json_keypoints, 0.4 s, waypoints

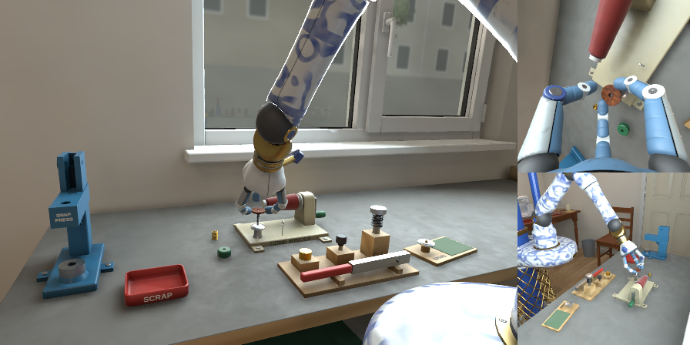R 633 -81 89, 55 -27 -79, -71 35 -62, 31, tips 0 -20 145, 23 12 146, -22 11 146. Base. Camera 58 356 325, 78 -59 -22, -60 -80 3
{"arm": {"points": [566.9, -48.4, 183.4, 651.4, -89.5, 104.6, 615.4, -71.9, 73.2], "thumb": [0.0, -19.7, 144.7], "index": [23.4, 11.6, 146.0], "middle": [-22.0, 10.9, 146.1]}, "base": [0.0, 0.0, 0.000]}

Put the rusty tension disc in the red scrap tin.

{"arm": {"points": [561.7, -10.9, 219.3, 641.1, -49.7, 136.0, 615.2, -37.0, 113.5], "thumb": [0.0, -20.1, 144.4], "index": [16.8, 9.8, 144.1], "middle": [-15.9, 9.2, 143.5]}, "base": [0.1, 0.2, 0.000]}
